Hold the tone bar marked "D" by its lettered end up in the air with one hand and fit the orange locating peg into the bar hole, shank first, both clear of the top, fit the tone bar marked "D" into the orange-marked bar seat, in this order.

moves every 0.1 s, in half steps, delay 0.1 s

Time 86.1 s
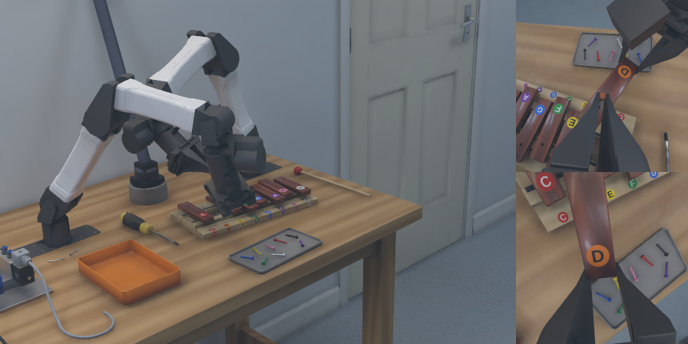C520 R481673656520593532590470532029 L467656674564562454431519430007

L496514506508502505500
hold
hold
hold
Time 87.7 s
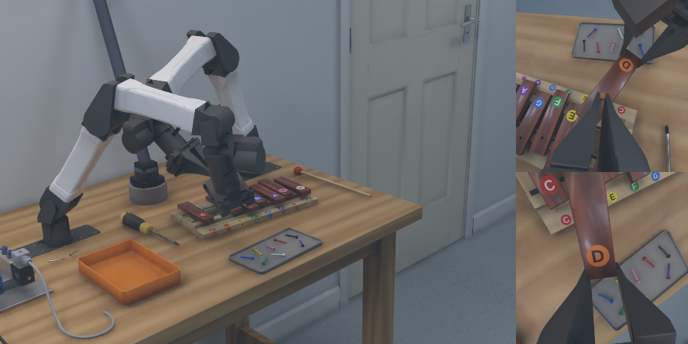C520 R480673657519593532590471531029 L466658675561566456430519431007

L500528500502494496500
L500526500
hold
hold
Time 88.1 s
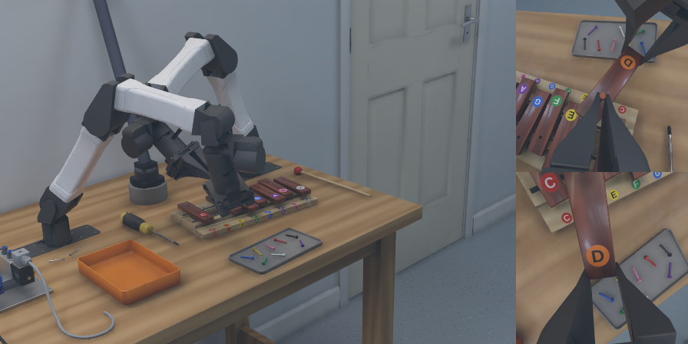C520 R480673656518593531590472532029 L466661675563566458432520430007

hold
L500502502494500498500
L500498506490502499500
L503502508486502499500
L505504508486502497500
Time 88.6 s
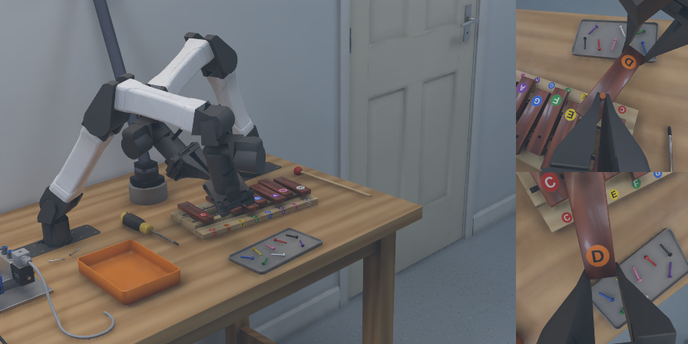C520 R480673656518593531591472532029 L466661675563565458432520429007

L502498506
L502492504486502501500
L500488502486502501500
hold
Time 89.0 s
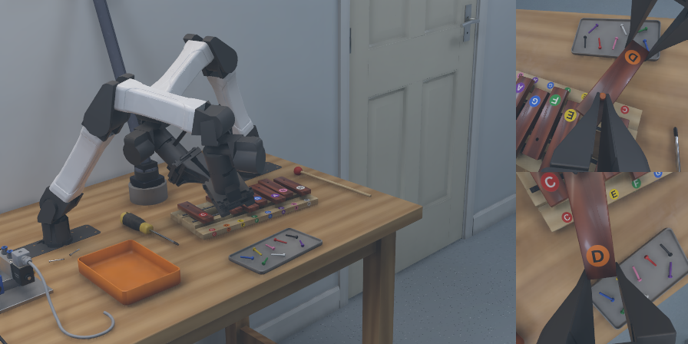C520 R480673656518593531591472532029 L467664676563563456432519430007

hold
L502494502496500500513
L504496500500500500500
R502494498498500498500 L504498500
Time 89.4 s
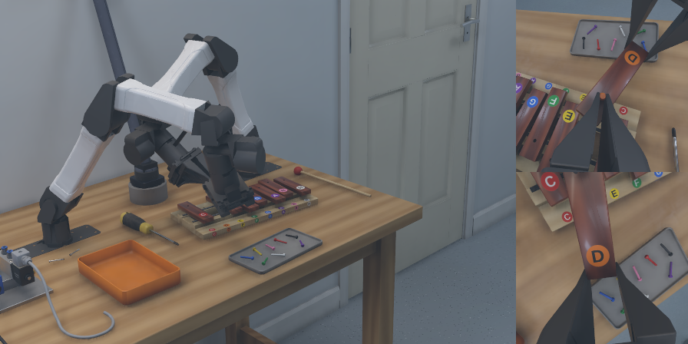C520 R480673656518593531591472532029 L467664676563563454431518430007

hold
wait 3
R502494500500500498500 L479494517502498502540
R502492502 L458488539502496506540
R500494504500500500500 L459476581501486522540
